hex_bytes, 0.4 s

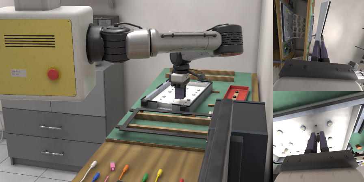R 179 527 1544, 0 100 0, -43 0 -90, 11. L -512 489 1799, 99 -2 14, -2 -100 0, 2. Base. Camera 586, -1 31 95, 100 2 0

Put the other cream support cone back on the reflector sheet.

7DD7E4817800800800F0A800800800800800800FFF800800800
